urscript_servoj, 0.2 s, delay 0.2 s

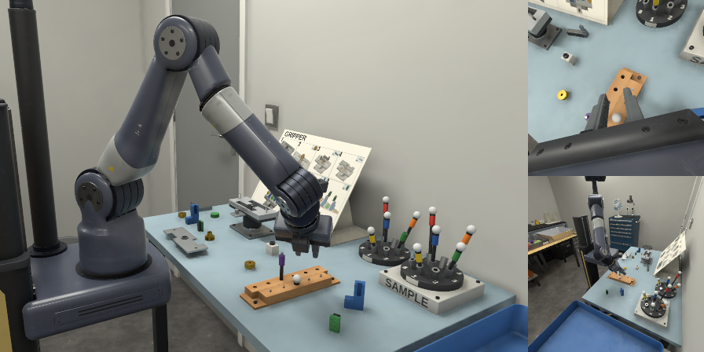R joints 55 39 95 46 63 54, 410 -252 92, 47 44 -76, 68 -73 0, 27. Torso joints 508. Base. Camera -155 -959 480, 52 82 -24, 85 -53 2
servoj([0.9607, 0.6729, 1.6557, 0.8016, 1.0931, 0.9500])
rq_move(194)
set_torso([0.508])
set_base([0.000, 0.000, 0.0000])

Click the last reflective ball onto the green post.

servoj([1.0208, 0.7284, 1.6831, 0.7829, 1.0925, 0.8191])
set_base([0.000, 0.000, 0.0004])
